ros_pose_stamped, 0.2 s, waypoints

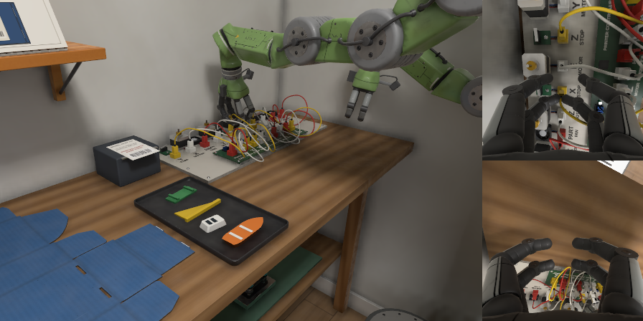R 403 -184 88, 12 12 -99, -34 94 7, 27, tips 19 -22 131, 18 21 130, -18 21 130, -18 -21 130. L 708 7 64, 11 -24 -97, -99 1 -11, 38, tips 19 31 146, 18 -23 146, -18 -10 144, -18 6 143. Base. Camera -28 831 416, 60 -69 -41, -75 -66 1
right_pose: {position: {x: 0.4030, y: -0.1840, z: 0.0883}, orientation: {x: -0.167, y: 0.982, z: 0.048, w: 0.071}}
right_gripper: {position: 0.0268}
right_thumb: {thumb_x: 0.0187, thumb_y: -0.0217, thumb_z: 0.1305}
right_index: {index_x: 0.0184, index_y: 0.0212, index_z: 0.1303}
right_middle: {middle_x: -0.0184, middle_y: 0.0209, middle_z: 0.1303}
right_ring: {ring_x: -0.0184, ring_y: -0.0206, ring_z: 0.1301}
left_pose: {position: {x: 0.7076, y: 0.0071, z: 0.0637}, orientation: {x: 0.692, y: -0.710, z: 0.122, w: 0.045}}
left_gripper: {position: 0.0379}
left_thumb: {thumb_x: 0.0189, thumb_y: 0.0312, thumb_z: 0.1464}
left_index: {index_x: 0.0184, index_y: -0.0227, index_z: 0.1464}
left_middle: {middle_x: -0.0184, middle_y: -0.0105, middle_z: 0.1440}
left_ring: {ring_x: -0.0184, ring_y: 0.0061, ring_z: 0.1427}
base: {forward: 0.0000, left: 0.0000, turn_left: 0.000}

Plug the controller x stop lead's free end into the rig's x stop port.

right_pose: {position: {x: 0.4028, y: -0.1840, z: 0.0884}, orientation: {x: -0.167, y: 0.982, z: 0.048, w: 0.071}}
right_gripper: {position: 0.0267}
right_thumb: {thumb_x: 0.0187, thumb_y: -0.0218, thumb_z: 0.1304}
right_index: {index_x: 0.0184, index_y: 0.0216, index_z: 0.1301}
right_middle: {middle_x: -0.0184, middle_y: 0.0210, middle_z: 0.1302}
right_ring: {ring_x: -0.0184, ring_y: -0.0198, ring_z: 0.1299}
left_pose: {position: {x: 0.7076, y: 0.0078, z: 0.0607}, orientation: {x: 0.692, y: -0.710, z: 0.123, w: 0.044}}
left_gripper: {position: 0.0384}
left_thumb: {thumb_x: 0.0189, thumb_y: 0.0314, thumb_z: 0.1465}
left_index: {index_x: 0.0184, index_y: -0.0227, index_z: 0.1463}
left_middle: {middle_x: -0.0184, middle_y: 0.0069, middle_z: 0.1354}
left_ring: {ring_x: -0.0184, ring_y: -0.0118, ring_z: 0.1329}
